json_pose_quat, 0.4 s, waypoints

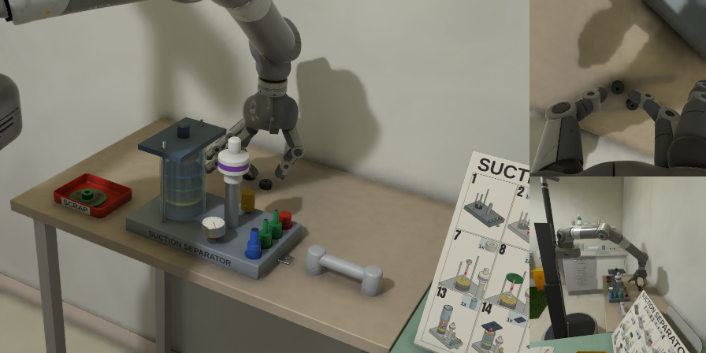R 647 -354 47, 0 0 -100, -26 97 0, 34, tips 0 -30 176, 30 123 158, 0 27 178, -30 125 157. Base. Camera -741 -644 782, 86 18 -47, 24 -97 6
{"arm": {"position": [0.647, -0.354, 0.047], "rotation": [0.001, 0.131, -0.991, 0.001], "gripper": 0.034, "thumb": [0.000, -0.030, 0.176], "index": [0.030, 0.123, 0.158], "middle": [0.000, 0.027, 0.178], "ring": [-0.030, 0.125, 0.157]}, "base": [0.000, 0.000, 0.000]}

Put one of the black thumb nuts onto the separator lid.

{"arm": {"position": [0.647, -0.353, 0.024], "index": [0.030, 0.125, 0.157]}}
